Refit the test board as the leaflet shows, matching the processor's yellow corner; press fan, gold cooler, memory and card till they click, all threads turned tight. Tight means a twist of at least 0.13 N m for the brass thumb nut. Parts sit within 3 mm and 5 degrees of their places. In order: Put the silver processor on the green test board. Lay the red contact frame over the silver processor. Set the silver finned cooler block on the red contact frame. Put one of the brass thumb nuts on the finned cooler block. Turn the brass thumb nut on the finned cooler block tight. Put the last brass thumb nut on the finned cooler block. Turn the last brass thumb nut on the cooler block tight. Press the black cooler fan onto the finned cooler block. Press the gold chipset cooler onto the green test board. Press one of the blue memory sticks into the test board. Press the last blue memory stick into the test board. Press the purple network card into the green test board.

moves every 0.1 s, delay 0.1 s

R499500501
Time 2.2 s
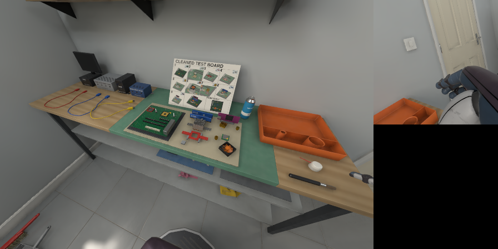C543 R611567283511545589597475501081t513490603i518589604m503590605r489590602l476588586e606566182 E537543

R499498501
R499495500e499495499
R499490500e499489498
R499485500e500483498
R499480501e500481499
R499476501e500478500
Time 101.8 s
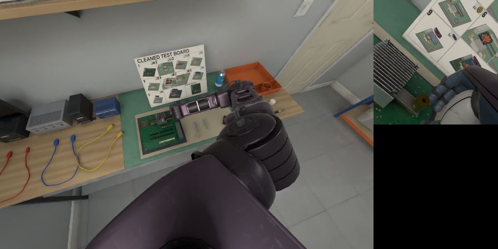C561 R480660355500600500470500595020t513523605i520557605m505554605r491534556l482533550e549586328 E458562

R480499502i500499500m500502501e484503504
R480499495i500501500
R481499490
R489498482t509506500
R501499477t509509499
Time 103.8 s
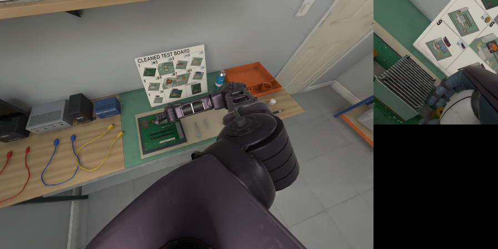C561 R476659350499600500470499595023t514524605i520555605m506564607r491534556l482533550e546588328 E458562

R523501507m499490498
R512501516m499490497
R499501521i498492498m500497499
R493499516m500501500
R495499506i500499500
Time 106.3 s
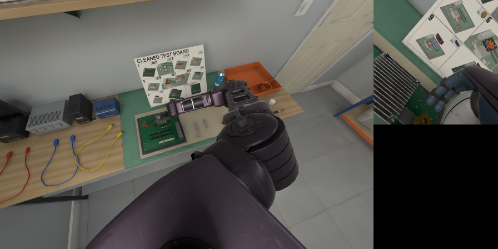C561 R474660356500600500470500595025t503517604i520555605m505555605r491534556l482533550e542587329 E458562

R494499488t512507500
R506500492t508507499
R513500497t501502500
R511499500t498500500
hold
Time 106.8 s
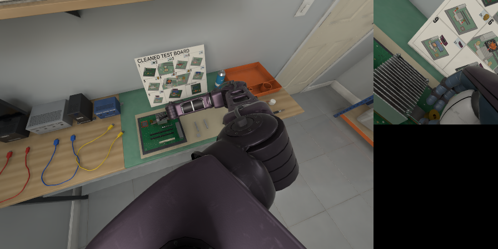C561 R476660353500600500470500595019t514524604i520555605m506555605r491534556l482533550e545587329 E458562

hold
hold
R492500497
R487501495
R491500490
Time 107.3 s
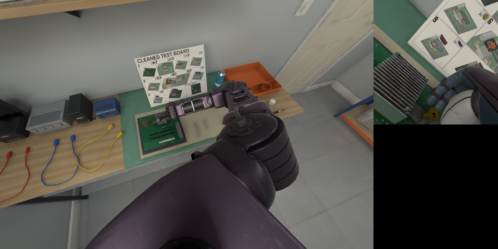C561 R473660353500600500470500595020t513523604i520555605m506555605r491534556l482533550e543588329 E458562

R500500486
R510500491
R516500498
R522500503m499494498
R524501507m498490497
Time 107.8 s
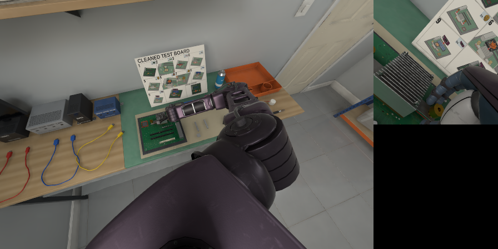C561 R477659350499600500469499595025t513523604i521558606m507564607r491534556l482533550e548587328 E458562

R514501515m498488497
R500501522i497492499
R486499515i499495499m500500501e485500505
R480499503i500499500m500502501e483502504
R480499495m500503501
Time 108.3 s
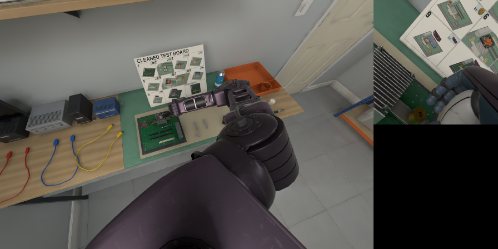C561 R477660357500600500470500595019t511522604i520555605m505553605r491534556l482533550e546586329 E458562

R481499491
R488499481t511503501m500501500
R496499473t516504501
R509500482t511505500
R517500495t501501500
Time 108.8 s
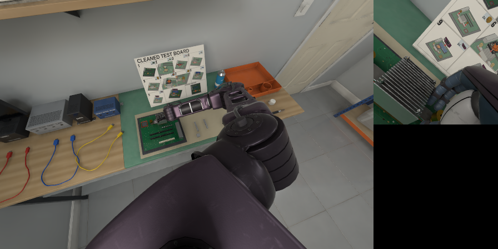C561 R473660350500600500470500595021t514523605i520555605m505558606r491534556l482533550e543588329 E458562

R523500503t498500500m499495499
R525501507t497499500m498491498
R513500515m499489497
R502501523m500491497
R488499516i498494499m500499500
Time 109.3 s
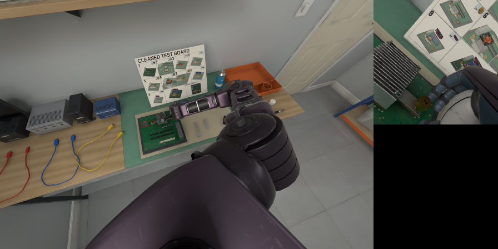C561 R479660356500600500470500595019t513523604i520556606m505553604r491534556l482533550e548586329 E458562

R481499503i499499500m500502501
R480499495m500503501e484504502
R480499492t504503500i500501500e485504502
R488499490t509506500
R496499487t514508500
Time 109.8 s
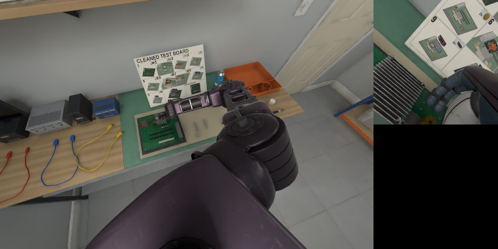C561 R472660355500600500470500595024t509519605i520555605m505555605r491534556l482533550e541588330 E458562

R508501493t508507499
R514503498500497500500t501501500
R510502501500480500500t498499500
R504501500500461500500
R500499499500451500500t498499500e514474509
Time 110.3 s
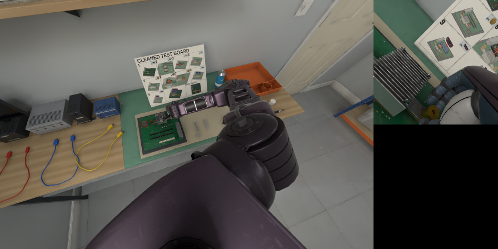C561 R476661353500600500446500584019t514524604i520556605m505555605r491534556l482533550e548584330 E458562

R500499499500451500500
R500498500500468501500
R500498500500487501500
R500499499
hold
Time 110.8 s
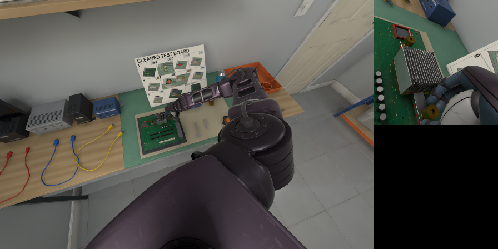C561 R476661353500600500414500551020t513523604i520556605m505555605r491534556l482533550e550577333 E458562

R499500499
Rt500504500i500495500m500495500
R500500500
Rt500504500i500494500m500495500
Rt500504500i500499500m500495500
Rt500501499i500498499m500499499
Rt500507498i499495498m500497498r500500499
Rt501511496i499492497m500495497r500500497l500500498
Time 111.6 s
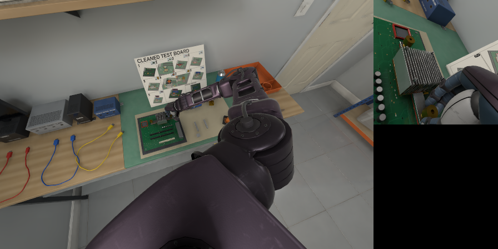C561 R476661354500600500414500551011t513527604i520552605m505550605r491534555l482533550e550577333 E458562

Ri499493498l501500498
R500499499
Rr500500498l501501498
R500499499500504500500r500500498
R500499499500511500500r500500498l500500498
R500499499500517500500
R500499499500519500500r500500498l500500498
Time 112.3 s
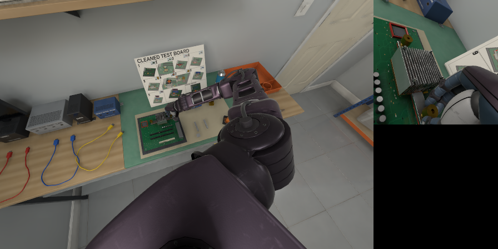C561 R476661353500600500417500556010t513528604i521551605m505550605r492534551l483534546e550578332 E458562

R500499499500520500500
R500499498500520500500
R500499498501520500500t504509498r500501498l500501499
R499499498501520499500
R499499498500520499500t505511497i498493498m499493497l500501499e491507499
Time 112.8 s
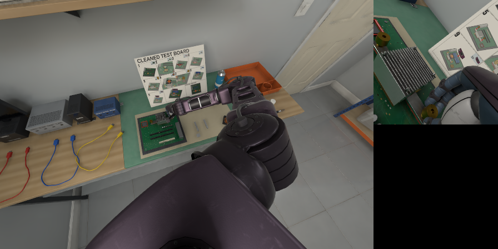C561 R477661353499600500441500581010t511528604i521551605m505551605r492534549l482534544e550583329 E458562

R499499498500519500500t506513496i498492497r500501499
R499499498500519500500t507514495i498490497m500493497l500501499
R499499499500519500500m500494498
R499499499500515500500m500494497r500501499
R499500499500508500500t508515495
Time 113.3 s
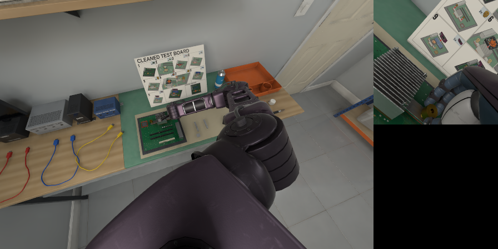C561 R476661353500600500472500596009t510528604i521550605m505549605r492535547l482535543e545588328 E458562

hold
hold
R499500499500508499500t507517493i497491496m500492496
R499499499500516499500t507519492i497489495m500491496
R499499499500519500500t508520492m500490496
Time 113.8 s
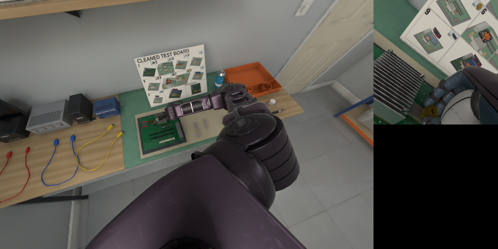C561 R476661353500600500486500599009t511529604i521549605m505550605r492536547l482535542e542590328 E458562

R498500498500519500500e485503501
R497500497500519500500m499490495e475484515
R498500498500519500500e467469524
R500499500500513500500t509519492m499488494e476474518
hold
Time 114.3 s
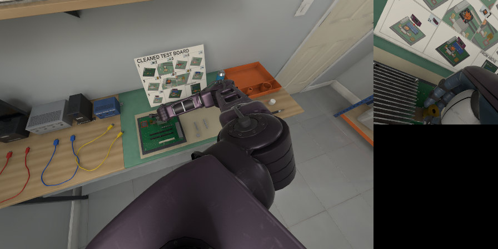C561 R476661353500600500518500598008t511529604i521549605m504551605r492536547l482535542e531583333 E458562

hold
hold
hold
R499500499500508500500t510522490i497488495m500488494e485489506
R499500499500516500500t510523489m500487494e472481509
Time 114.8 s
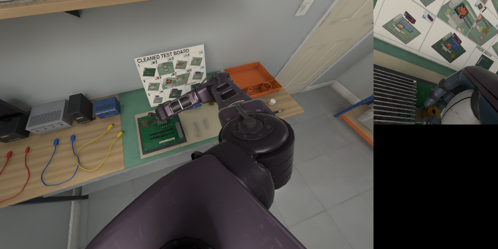C561 R476661353500600500521500598008t511529604i521549605m504550605r492536547l482535542e529581335 E458562

R499499500500520499500i496487495e468479508
R499499500500520499500e471483505
R500499501500520500500e474486503
R500499500500519500500e478490501
R500499500500513500500
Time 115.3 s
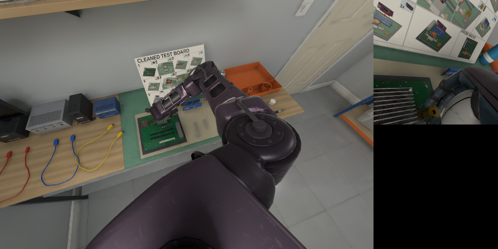C561 R476661354499600500551501586008t511529604i520549605m504550605r492536547l482535542e515573337 E458562

Rt511525489
hold
hold
R500497499t507513496i499494498m500493497
R500494499t500500499i500499500m500499500e498493502
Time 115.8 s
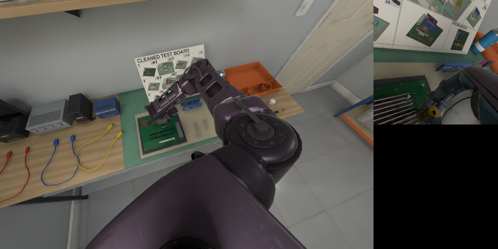C561 R476660354500600500557501582009t511528604i520548605m504550605r492536547l482535542e514573337 E458562

R500492499t500498500i500502500m500502500
R500490499t500496500i500504500m500504500
R500489498t501497500i500506500m500505500r500500501l500500501e499491503
R500489498t502497500i500506500r500498505l501498503e497488503
R499486499m501502500r500499504l500499503e498484504
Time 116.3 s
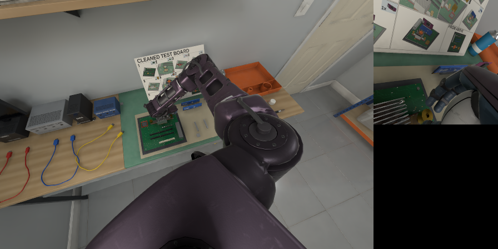C561 R476656354499600500558500582019t511523604i520554605m504556606r492535548l482535544e513568338 E458562

R500485499r500498504l500498505e499484504
R500490499t501500501r500499504l500500503
Rr500499504
R500499499r500500503l500500501
Rl500500501
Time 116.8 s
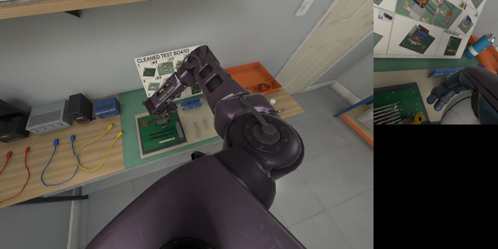C561 R476652354500600500558501582021t513523605i520556605m505556605r492533555l482534548e513564339 E458562

Rl501499502
R500499498500493500500
R500500499500481500500l500500501
R500500499500471500500
R501501498501467500500e514491504
R501501498500466500500e519495503
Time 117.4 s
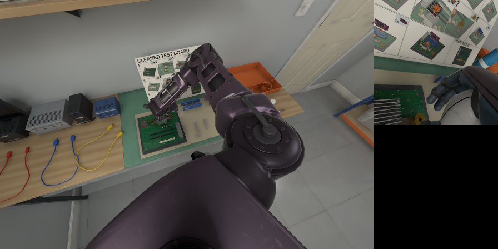C561 R476652354500600500532500595021t513523605i520556605m505556605r492534555l482533550e517562341 E458562

R500501498500466500500e530502502
R501500499500467500500e538507500
R501500499500467500500e540509498
R501500499500467501500e538508496
R500501499500466501500e534506495
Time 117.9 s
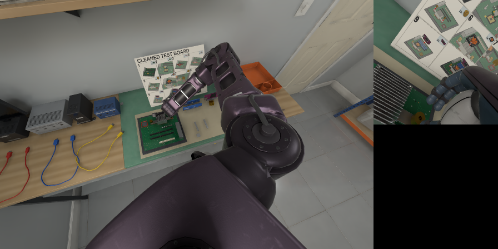C561 R476653353501600500474501596021t513523605i520556605m505556605r492534555l482533550e534564340 E458562

R500500499500466501500
R500500500500466501500
R501501500500468500500
R501502500500469500500
R500505499500476501500
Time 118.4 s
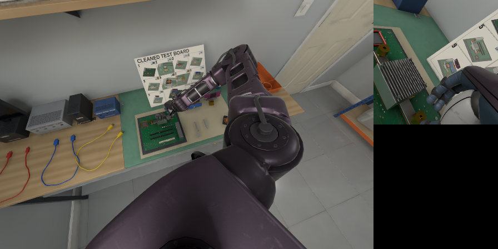C561 R476654353501600500425500566021t513523605i520556605m505556605r492534555l482533550e542562340 E458562

R500509499500486501500
R500513499500494500500
R499516499
R499513500
R500507499
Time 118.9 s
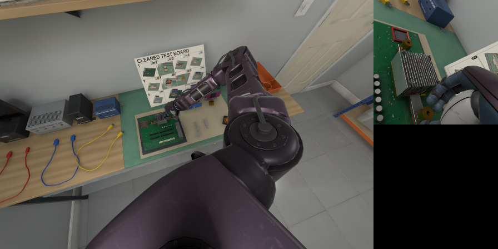C561 R476660353500600500414500550021t513523605i520556605m505556605r492534555l482533550e541566339 E458562

hold
hold
hold
Rt500506500i500496500m500495500
hold
Rt500506500i500495500m500495500
